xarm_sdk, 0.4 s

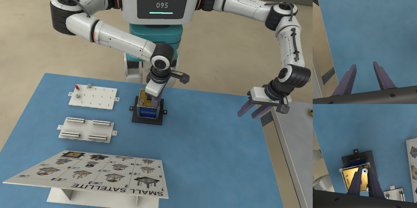R 470 -44 994, 0 0 -100, 84 -55 0, 16. L 559 350 989, 0 0 -100, -20 -98 0, 52. Base. Camera 834 -138 1603, -50 13 -86, 12 99 8
right.set_servo_cartesian([469.8, -44.4, 994.2, 180.0, -0.3, 56.9])
right.set_gripper_position(109)
left.set_servo_cartesian([558.5, 349.7, 988.9, -179.9, 0.2, -11.6])
left.set_gripper_position(344)
base.move(0.0, 0.0, 0.0)

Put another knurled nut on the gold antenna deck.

right.set_servo_cartesian([469.8, -44.3, 993.2, 180.0, -0.3, 7.5])
right.set_gripper_position(3)
left.set_servo_cartesian([558.6, 349.8, 988.6, -179.9, 0.2, -11.6])
